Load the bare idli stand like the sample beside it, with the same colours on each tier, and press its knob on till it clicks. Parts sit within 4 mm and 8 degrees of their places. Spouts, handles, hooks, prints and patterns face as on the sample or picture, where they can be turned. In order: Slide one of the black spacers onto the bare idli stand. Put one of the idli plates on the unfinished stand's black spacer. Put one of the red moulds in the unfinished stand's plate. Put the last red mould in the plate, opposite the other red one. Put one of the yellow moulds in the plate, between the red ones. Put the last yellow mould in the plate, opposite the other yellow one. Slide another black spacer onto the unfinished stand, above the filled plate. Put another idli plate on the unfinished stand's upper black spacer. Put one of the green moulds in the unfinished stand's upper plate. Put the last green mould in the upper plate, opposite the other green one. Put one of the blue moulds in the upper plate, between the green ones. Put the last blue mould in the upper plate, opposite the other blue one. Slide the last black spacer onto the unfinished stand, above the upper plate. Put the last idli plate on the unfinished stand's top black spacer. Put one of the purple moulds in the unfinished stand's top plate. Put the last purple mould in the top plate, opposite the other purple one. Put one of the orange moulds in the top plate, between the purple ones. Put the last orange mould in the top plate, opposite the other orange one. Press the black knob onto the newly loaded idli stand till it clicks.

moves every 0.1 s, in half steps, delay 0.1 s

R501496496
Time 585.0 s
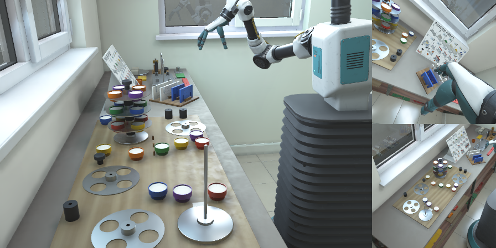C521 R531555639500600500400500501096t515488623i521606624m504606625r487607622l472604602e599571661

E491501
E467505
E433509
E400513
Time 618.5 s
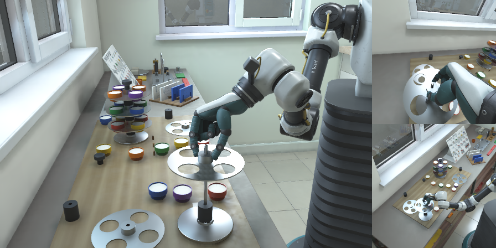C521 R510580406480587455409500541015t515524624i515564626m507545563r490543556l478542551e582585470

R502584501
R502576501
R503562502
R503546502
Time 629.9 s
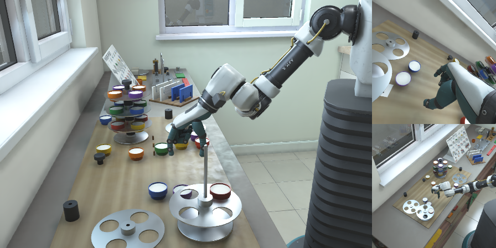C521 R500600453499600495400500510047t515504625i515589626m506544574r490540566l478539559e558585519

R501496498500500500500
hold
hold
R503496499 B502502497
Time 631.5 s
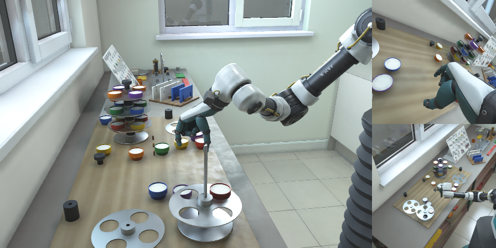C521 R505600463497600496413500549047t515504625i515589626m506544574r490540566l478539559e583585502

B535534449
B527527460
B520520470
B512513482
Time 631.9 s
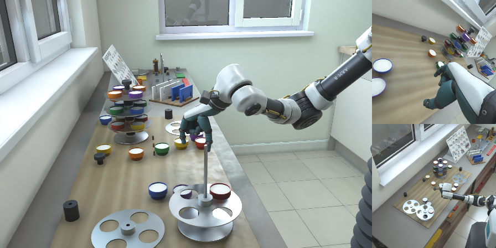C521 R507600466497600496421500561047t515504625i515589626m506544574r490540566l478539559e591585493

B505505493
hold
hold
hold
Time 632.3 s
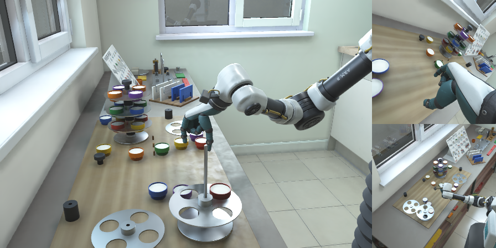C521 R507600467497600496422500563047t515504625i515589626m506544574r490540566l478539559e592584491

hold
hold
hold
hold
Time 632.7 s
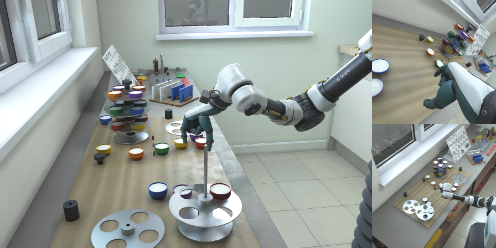C521 R507600467497600496422500563047t515504625i515589626m506544574r490540566l478539559e592585490

hold
R504500516504500498500
R504504536508498494500
R506508562512498490500
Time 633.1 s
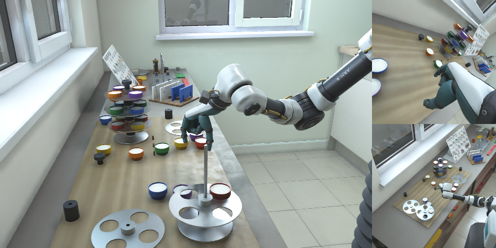C521 R507600469498600498422500563047t515504625i515589626m506544574r490540566l478539559e592585491

R507514584516498486500
R509518602520496484500
R511520608524496482500
R513520604524498482500
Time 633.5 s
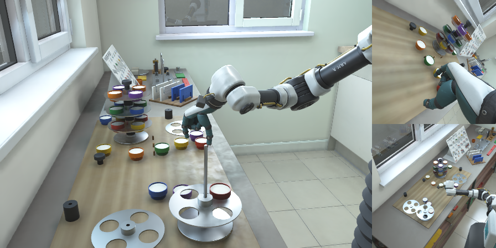C521 R509604487507599510421500561047t515504625i515589626m506544574r490540566l478539559e593574507

R513520592524498482500
R512518570520500484500
R512514548516500488500
R508508524510500494500
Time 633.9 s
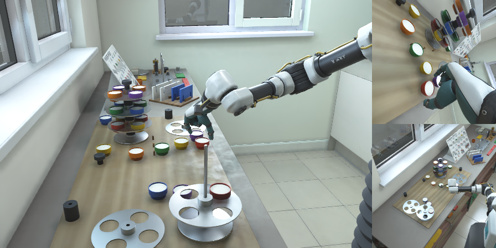C521 R511609505519595524420501560047t515504625i515589626m506544574r490540566l478539559e594564516

hold
R502498500
hold
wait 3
R500498498
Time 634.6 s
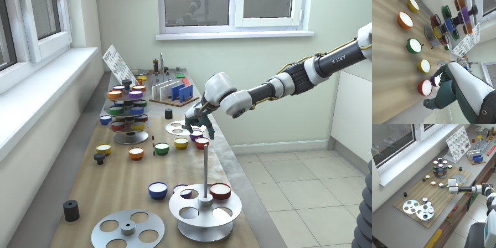C521 R512610508521594527420500560047t515504625i515589626m506544574r490540566l478539559e595564516

hold
hold
hold
R504504504502502498500t500503500i500496500
R506514510504502496500
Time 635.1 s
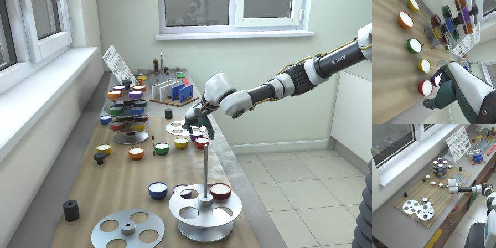C521 R512610507521594527420500560047t515504625i515589626m506544574r490540566l478539559e595565516

R506524508t500503500i500496500
R504526504504500498500t500503500i500496500
R502522500t500503500i500496500
R502516500t500503500i500496500
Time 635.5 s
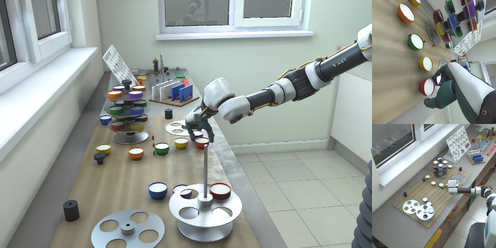C521 R513614509523593529421500561041t515508625i515584626m506544574r490540566l478539559e596570513

Rt500503500i500495500
Rt500503500i500495500
Rt500503500i500495500
Rt500504500i500495500
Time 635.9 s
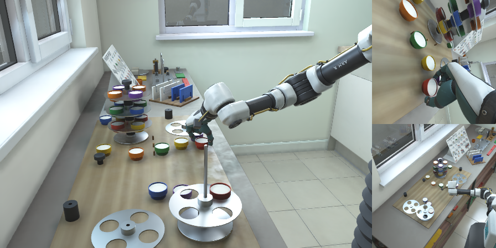C521 R513617509523593530421500561035t515511625i515578626m506544574r490540566l478539559e597572511

Rt500504500i500494500
Rt500500499i500499500
Rt501506499i501494499m500500499r500500499l501500499
R500492498t501512499i501489498m500500497r500500497l501500497
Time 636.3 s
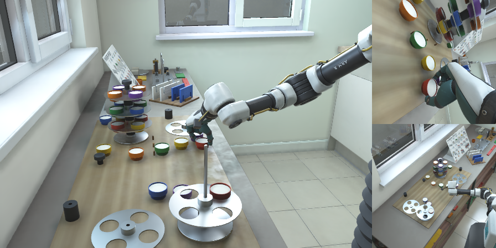C521 R513617509523593530421500561032t515513624i515575626m506544574r490540566l478539559e597572511

R500482494t501515499i501486497
R500470486i501486497m500500497r500500497l501500497
R498456464498498502500t501516498i502484497m500500497r500500497
R494446440498496502500m500500497l501501498
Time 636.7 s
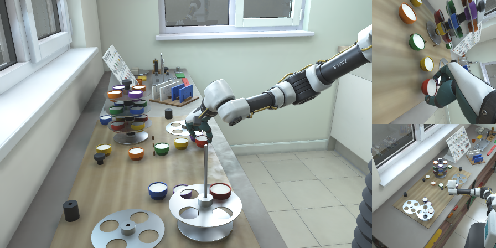C521 R512613508523593530421500561029t515515625i515574625m506544571r490540562l479539556e596571512

R487444408498494502500m500500497r500500497l500500498
R481448386498492502500
R475452372498490502500m500500497r500501497l500500498
R475458370498492502500
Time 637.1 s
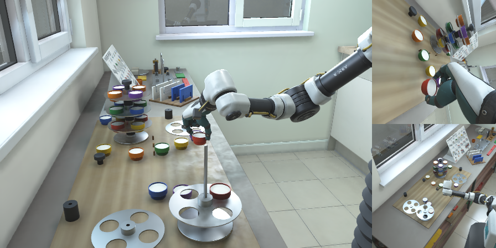C521 R509603489520594529418500557029t515515625i516573626m506544567r490540559l479539554e591580497

R473462368496492502500m500500497r500501498l500501499
R473464370498492502500
R473466372498490502500
R473470372498492500500m500501499r499501499l500501499
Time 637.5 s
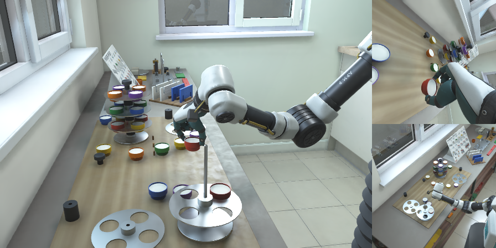C521 R503596462517594528415500552029t515515625i516573626m506544564r490541557l479540552e583586464

R471476370500492500500
R471482368500492500500
R473488366502492500500
R477492366502492500500
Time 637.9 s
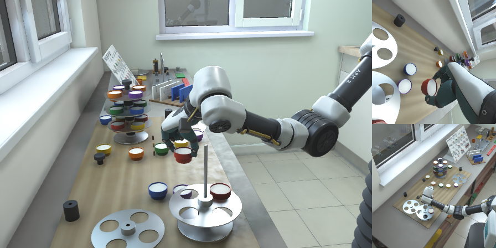C521 R497592436516594529412500547030t515515625i516573626m506545563r490542556l478541551e579580438

R487500366504492500500
R501508368504492500500
R519516382504492498500
R533522402502492498500
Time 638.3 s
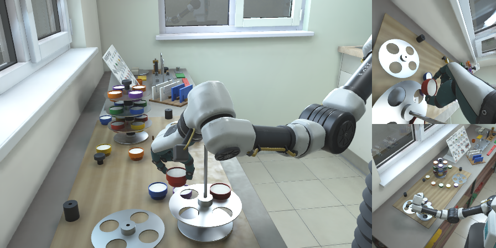C521 R494593409515593533409500542030t515515625i516573626m506545563r490542556l478541551e579569418

R536528432500492500500
R532528460
R520516482500498500500
hold
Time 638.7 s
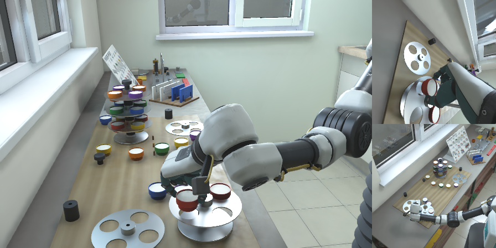C521 R500599397514593534408500539030t515515625i516573626m506545563r490542556l478541551e584568410

hold
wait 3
R504496502
hold
hold
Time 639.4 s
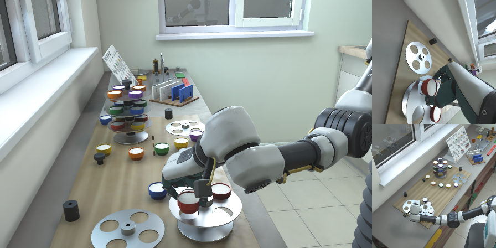C521 R501599396514593535408500538030t515515625i516573626m506545563r490542556l478541551e584568410

hold
R502508500
R500518500
R500522500
R502518498
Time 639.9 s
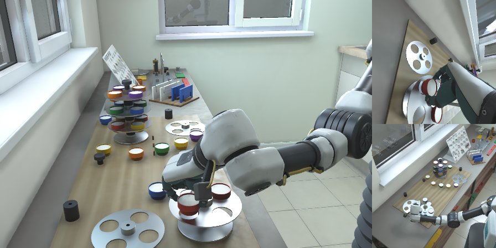C521 R501601396515593535408500538030t515515625i516573626m506545563r490542556l478541551e585569410

R502514498
R504508498
R504502500
hold
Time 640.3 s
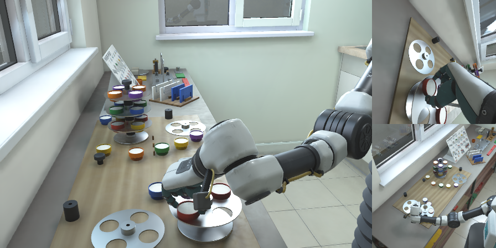C521 R500605396515593535408500538030t515515625i516573626m506545563r490542556l478541551e585569411

R502496500
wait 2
Rt501508499i500492499
Rt500499500i500499500
Rt500498500i500502500
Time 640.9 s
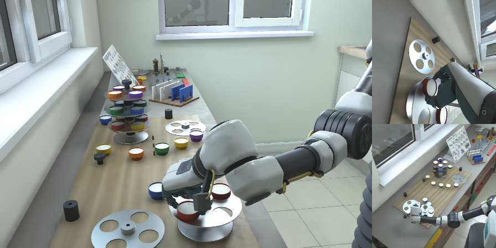C521 R500605396515593535408500538030t515514624i515574626m506545563r490542556l478541551e585569411

Rt500496500i501504500
Rt500491500i500513500m500499503r500499502l500500502
Rt500490500i500514500m500500506l501498503
Rt500495500m500500506r500499506l501499505
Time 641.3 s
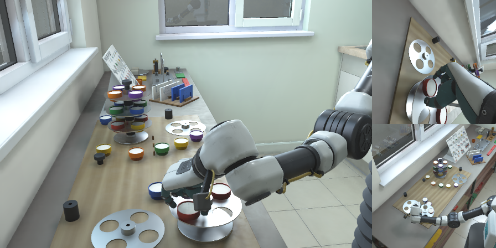C521 R500605396515593535408500538042t515507625i516583626m506544565r490541557l478541552e585569411

Rm500500506r500499504l500499503
Ri499500500m500499505l500500502
Rr500500502l500500502
R502494500m500500502
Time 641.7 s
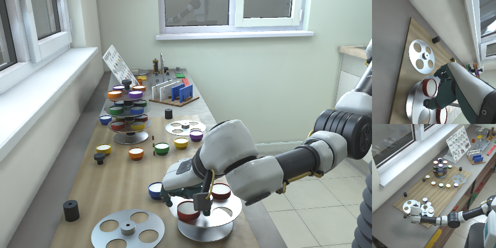C521 R500605396515593535408500538048t515504625i515589626m506543573r490540562l478539556e585569411

R502492500r500500502l501500502
R500484504500502502500r500500502
R496474510498504502500r500500502l501500501
R482462532496510502500l500500501
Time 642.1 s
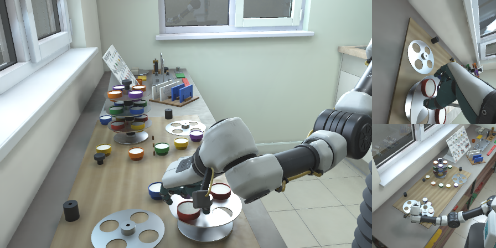C521 R500603397514593534408500539048t515504625i515589626m506544574r490540565l479539559e585569411

R466454562492518504500
R457456596488528506500
R463462620484532510500
R475472636484532512500
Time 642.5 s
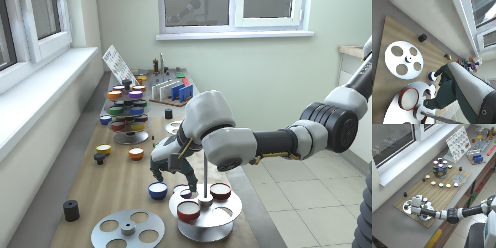C521 R493596411516595526415500552048t515504625i515589626m506544574r490540566l478539559e579568416

R489480642484532512500
R501488642486530512500
R507498642486530514500
R511506642488528514500
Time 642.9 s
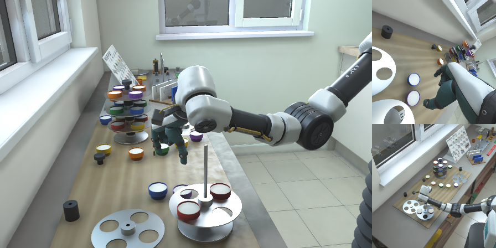C521 R490593439511599512428500569048t515504625i515589626m506544574r490540566l478539559e574574435

R511512640488528514500
R513518640490528514500
R515524636490528516500
R515526636492528516500
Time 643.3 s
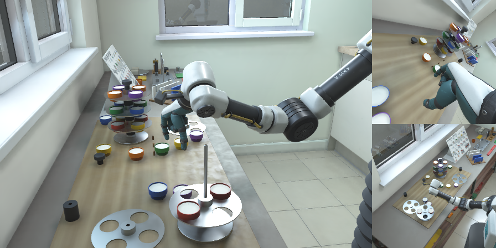C521 R492597467503600502443500582048t515504625i515589626m506544574r490540566l478539559e576580462

R517528636492526516500
R515532632492526516500
R515534622492524516500
R513530600494522512500
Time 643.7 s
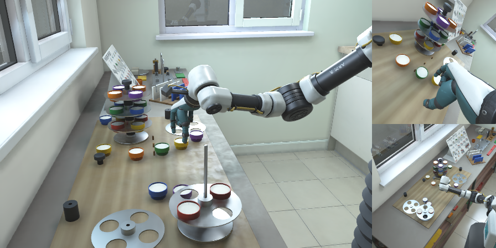C521 R494604494491600496459500591048t515504625i515589626m506544574r490540566l478539559e584577492

R511526572496516510500
R506518544498510506500
R504506520
hold
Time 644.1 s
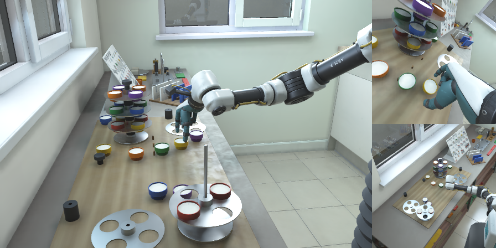C521 R495609507485599494468500595048t515504625i515589626m506544574r490540566l478539559e589570508

hold
R502498498
R502500500t500504500i500497500
R502508506500502502500
R504516512500504504500t500504500
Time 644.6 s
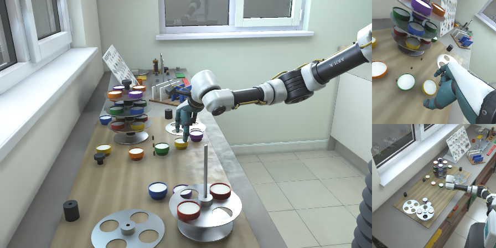C521 R495610508485599495468500595046t515505625i515588626m506544574r490540566l478539559e589569508

R504522512t500503500i500497500
R504524508t500503500
R504520504t500503500i500497500
R502514500t500503500i500496500
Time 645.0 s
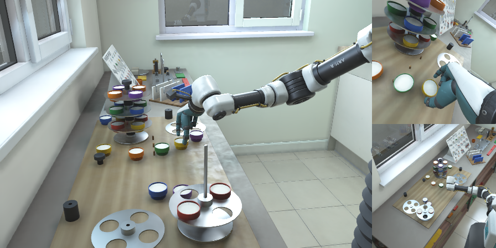C521 R495614510483598495470500595040t515509625i515584626m506544574r490540566l478539559e591571508

Rt500503500
Rt500503500i500496500
R502496500t500503500i500495500
Rt500504500i500494500
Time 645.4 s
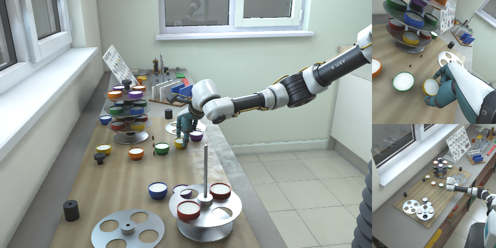C521 R495617510483598495470500595034t515513625i515580626m506544574r490540566l478539559e591572507

Rt500504500i500494500
Rt500501500i500496500
Rt501507499i501492498m500500499r500500499l501500499
R502492498t501513498i502487497m500500497r500500497l501500497
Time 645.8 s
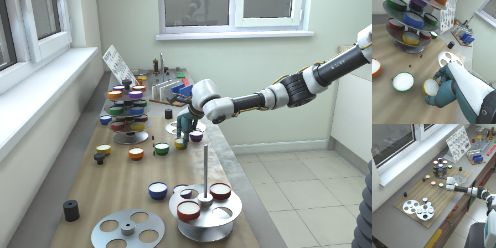C521 R495617510483598495470500595031t515514625i515576626m506544574r490540566l478539559e591572507

R504482494500498500500t501515498i502486497
R504470488500494500500t500516498i501485498m500500497r500500497l501500497
R508456468500482500500m500500497r500500497
R510448444500468502500i501485497m500500497l501501498
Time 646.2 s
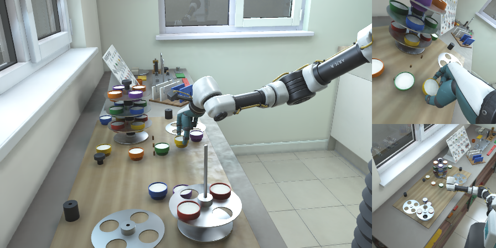C521 R496613508484598494467500594029t515515624i515575626m506544570r490540562l479539556e591570509

R513448420500452502500t501515498m500500497r500501497l500500498
R511456404498444502500
R507462396498440500500m500500497r500501497l500500498
R505470392498438500500
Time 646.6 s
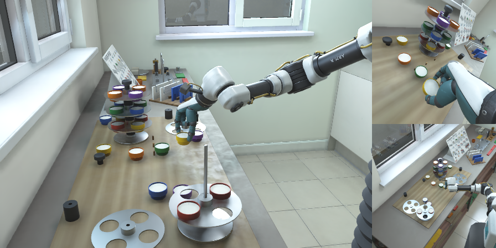C521 R498604492485598489438499578029t515515625i515574625m506544567r490541559l479539554e593563516

R503474392498438500500m500500497r500501498l500501498
R505478392498438500500
R505480392500438500500
R505482394500438500500m500501499r500501499l500501499
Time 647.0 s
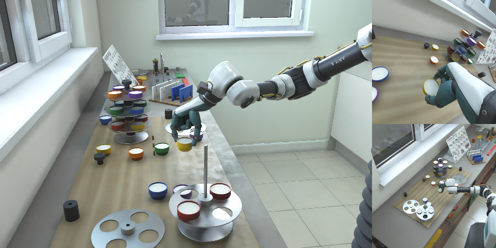C521 R499600470492598483411500545029t515515625i515574625m506544563r490542557l478541551e592567512

R505482392502438500500
R505484392502438500500
R505486390502438500500
R507490392500438500500
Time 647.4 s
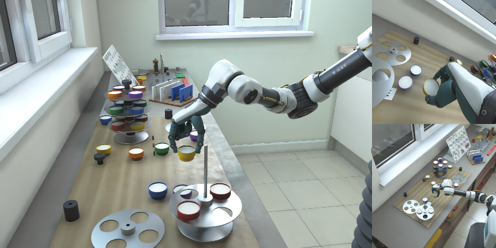C521 R500597449500598482400500503030t515515625i515574625m506545563r490543556l478541551e590578498

R507492392500438500500
R505496394500438502500
R505500400500442502500
R505506412500450500500
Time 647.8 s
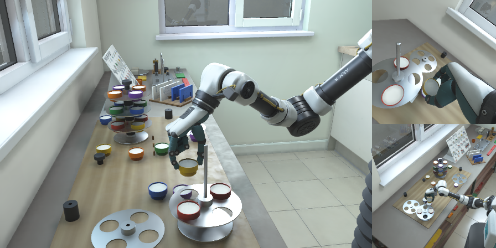C521 R501596427507598484408500461030t515515625i515574625m506545563r490543556l478541551e585584479

R504510434500462500500
R504512454500474502500
R504506476500486502500
hold
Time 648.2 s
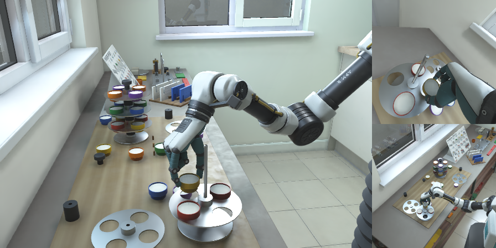C521 R501599415510599486420500440030t515515625i515574625m506545563r490543556l478541551e582585465

hold
R502496500
R502496500500500500500
R502500500498500500500
R504506502494500502500
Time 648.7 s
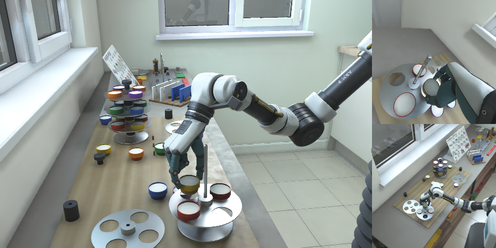C521 R501599414510599486421500439030t515515625i515574625m506545563r490543556l478541551e582585464

R504514504494500504500
R504516502
R504514500
R504512498
